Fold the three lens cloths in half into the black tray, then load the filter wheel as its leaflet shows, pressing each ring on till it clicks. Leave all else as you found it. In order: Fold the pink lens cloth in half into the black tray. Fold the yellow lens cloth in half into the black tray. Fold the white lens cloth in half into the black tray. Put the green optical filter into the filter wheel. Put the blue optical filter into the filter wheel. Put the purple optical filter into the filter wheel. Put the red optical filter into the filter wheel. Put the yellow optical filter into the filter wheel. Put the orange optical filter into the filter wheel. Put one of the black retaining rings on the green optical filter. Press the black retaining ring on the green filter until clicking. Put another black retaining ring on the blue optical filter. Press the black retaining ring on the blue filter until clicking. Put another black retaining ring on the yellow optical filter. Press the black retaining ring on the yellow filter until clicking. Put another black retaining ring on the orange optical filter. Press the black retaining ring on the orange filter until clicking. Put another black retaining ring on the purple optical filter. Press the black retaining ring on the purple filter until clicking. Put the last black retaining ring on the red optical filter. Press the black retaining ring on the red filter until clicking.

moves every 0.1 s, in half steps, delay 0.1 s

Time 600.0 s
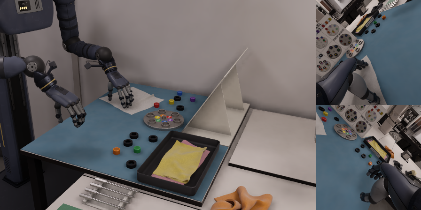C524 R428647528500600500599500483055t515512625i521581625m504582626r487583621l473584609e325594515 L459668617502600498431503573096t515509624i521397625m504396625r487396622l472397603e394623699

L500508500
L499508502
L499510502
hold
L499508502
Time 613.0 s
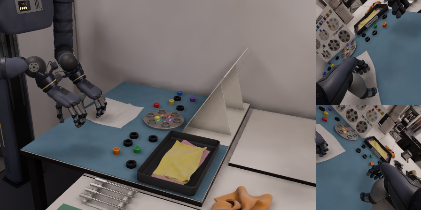C524 R428648531500600500598500482055t515512625i521581625m504582626r487583621l473584609e326596516 L436664581496600503407495536055t515488624i521418626m504418625r487417622l473416609e393627666

R504506520500502500500 L517490515499504502500e531502519
R506506524500502500500 L522488517500504500500e541500523
R509508526500504500500 L527490521500504500500e551498529
R509510532 L530490526500504500500e558496537
R508510534500504500500 L533492529499506502500e556492539
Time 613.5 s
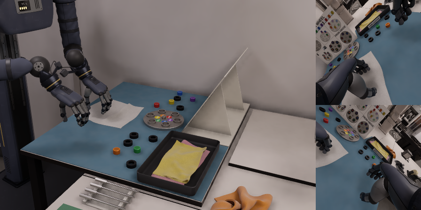C524 R430650537500600500598500480055t515512625i521581625m504582626r487583621l473584609e329600519 L442661586496600503408495540055t515488624i521418626m504418625r487417622l473416609e404627673

R510510538 L535492530499506502500e545492537
R510510540498504499500 L536494532499506502500
R511510542498504499500 L536496532498506499500
R513510540500504500500 L537498530500504500500
R513512540500504500500 L536500529500504500500
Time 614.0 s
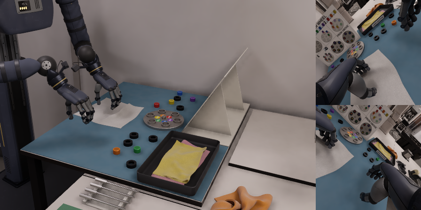C524 R433653548500600500597500476055t515512625i521581625m504582626r487583621l473584609e333606525 L452660595495600502411495544055t515488624i521418626m504418625r487417622l473416609e413625682

R513512543500506500500 L537500527500506500500
R513512543500506500500 L537502530500506500500
R516510543500504500500 L539502529499504502500
R514510542500504500500 L537504527502504501500
R513512543500506500500 L536506526502504501500
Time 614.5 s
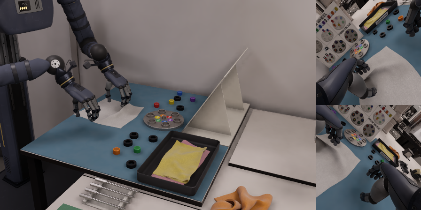C524 R437656559500600500596500472055t515512625i521581625m504582626r487583621l473584609e339612533 L462660602495600503413494548055t515488624i521418626m504418625r487417622l473416609e418622689

R513512540 L530506524500506500500
R512510537500504500500 L528504522
R511510533500504500500 L525504520500504500500
R509510532498504499500 L522504517
R507512528500504500500e514508518 L519506514500504500500e517488517
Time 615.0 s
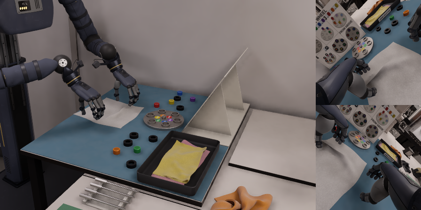C524 R440659569501600500595499468055t515512625i521581625m504582626r487583621l473584609e343616541 L469662608494600503415494552055t515488624i521418626m504418625r487417622l473416609e422620694

R507512525 L515506513
R508510521500502500500 L512506511500502500500
R506510521 L511506509
R503510518500502500500 L509508508500502500500
R502508515 L506510508
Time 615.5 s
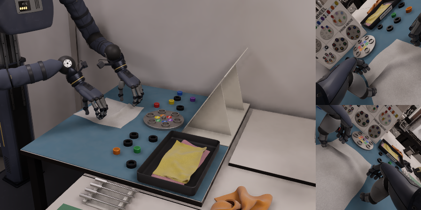C524 R442662575500600500594500466055t515512625i521581625m504582626r487583621l473584609e346618545 L472663610494600503416494554055t515488624i521418626m504418625r487417622l473416609e425618697

R504508514 L505510510
R505508515498502499500 L506510511500502500500
R505506515 L506508511
R502504515 L508508515
hold
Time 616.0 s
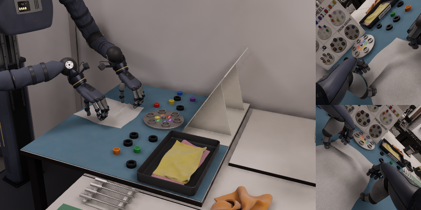C524 R442664577501600500593499464055t515512625i521581625m504582626r487583621l473584609e347619548 L473666610494600503417494555055t515488624i521418626m504418625r487417622l473416609e425618698

R501500508
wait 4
R499498510
R499496513
hold
hold
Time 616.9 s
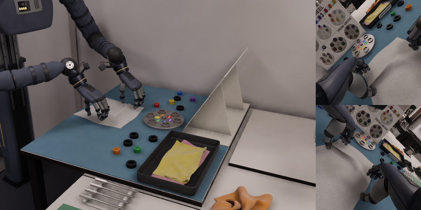C524 R443664578501600500594499465055t515512625i521581625m504582626r487583621l473584609e348619549 L474666610494600503417493555055t515488624i521418626m504418625r487417622l473416609e425618698

R499498507 L502502513
hold
Le491504498
Le469516486
Le449528471
Le438530462
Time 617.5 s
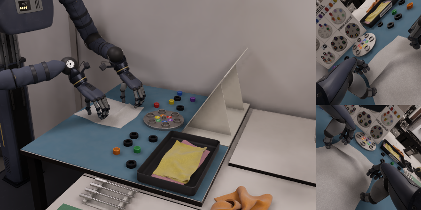C524 R443664580501600499594499465055t515512625i521581625m504582626r487583621l473584609e348619549 L474666612494600503416493555055t515488624i521418626m504418625r487417622l473416609e419621695

Le439528454
R498500496 L498498496e440524450
L500500500e443520450
L500500503e464510466
R502500501 L500500503e485504487
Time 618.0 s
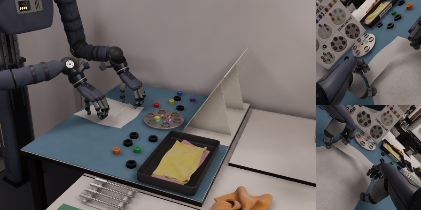C524 R442664579501600500594499465055t515512625i521581625m504582626r487583621l473584609e347619549 L474666612494600503417493555055t515488624i521418626m504418625r487417622l473416609e404626684

hold
hold
hold
R500500500 L499500502e506498508
R498502499 Le511496515
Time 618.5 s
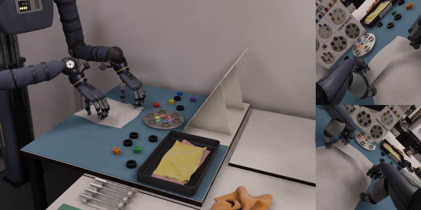C524 R442664579501600500594499465055t515512625i521581625m504582626r487583621l473584609e347619549 L474666612494600503417493555055t515488624i521418626m504418625r487417622l473416609e404626684

R498506499 L499500502e512496516
R498510499 L500502503500498497500e510496516
R498512499 L500502503
R498510499 L499502502
R498508499 L498502499
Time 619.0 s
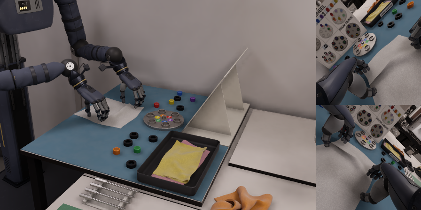C524 R442667578501600500594499465055t515512625i521581625m504582626r487583621l473584609e347619549 L474667612496600503416495554055t515488624i521418626m504418625r487417622l473416609e406625687

R500504500
hold
hold
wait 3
R500502497
R500502494
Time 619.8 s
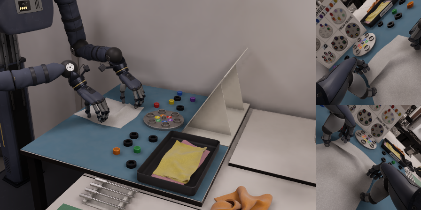C524 R442667578501600500594499465055t515512625i521581625m504582626r487583621l473584609e347619549 L474667612496600503416495554055t515488624i521418626m504418625r487417622l473416609e406625687

hold
hold
hold
L499502502
R500504500 L499504502
R500506500 L500504500
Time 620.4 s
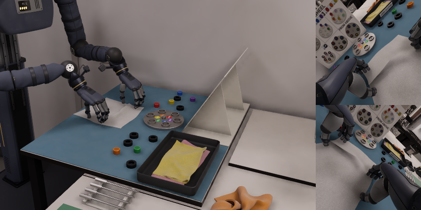C524 R442668578501600500594499465055t515512625i521581625m504582626r487583621l473584609e347619549 L474667612496600503416495554055t515488624i521418626m504418625r487417622l473416609e406625687

R500508500 L500504500
R500508500 L500506500
R499510502 L500506500
L500508500
R500508500m501500500
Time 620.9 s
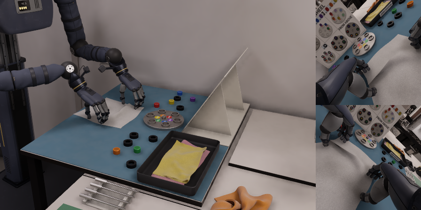C524 R442668578501600500593499465055t515512624i521581625m504582625r487583621l473584609e347619549 L474668612496600503416496554055t515488624i521418625m504418625r487417622l473416609e406625687

hold
Lm499500501
L499508502
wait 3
Rt501501500 L502508501
L503508500m500499501
R499506502 L504508498
L505508497
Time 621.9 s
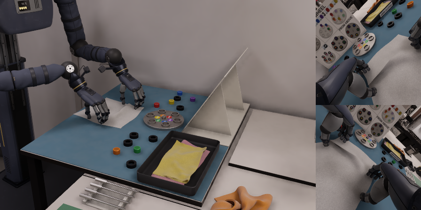C524 R442668578501600500593499464055t515511624i521581625m504582625r487583621l473584609e347619549 L474668612497600502416496554054t515488624i521419626m504420625r487417622l473416609e406626687

R500508500m500500499 L508508494i501498500
R500508500 L509508492m500495501
L512508489i501495500
Rm500500501 L513508488m500493501
L515508486i500493500m500492501
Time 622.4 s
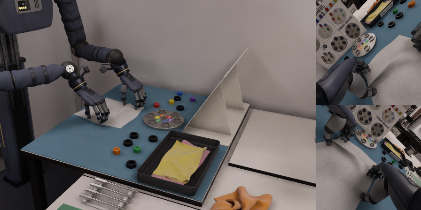C524 R442668578501600500594499465055t515512624i521581625m504582624r487583621l473584609e347619549 L476668610496600503416495554051t515488625i521422625m504422625r487417622l473416609e408626684

R500510500 L515508486i500493500m500491501
L515508486i500492500m500491501
R500508500 L516508488i500493500m500491501
Rt502500500 L515508489i500494500
L514508491m500492501
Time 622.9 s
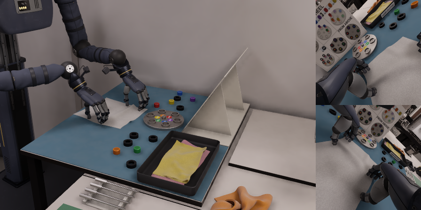C524 R442668578501600500594499465055t515512624i521581625m504582625r487583621l473584609e347619549 L479668607496600503416495554054t515488625i521418625m504419625r487417622l473416609e411625681

L512508492m500492501
Rm499500500 L509508492i500495501
Rt502500501 L507508495i500496501
L505508497
Lm500495501
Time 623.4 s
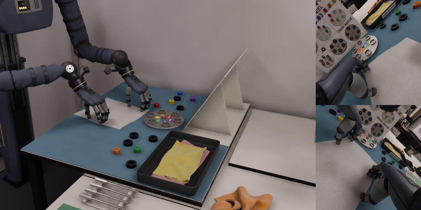C524 R442668578501600500594499465055t515512624i521581625m504582625r487583621l473584609e347619549 L481668606496600503416496554056t515488625i521419625m504416625r487417622l473416609e412625680

Li501494500
Rt502499500m501500500 Lm500497501
hold
L503506500m500498502
L500502500i501494500
L500498500
R500510500500500500500 L497494503i500503500m500498501
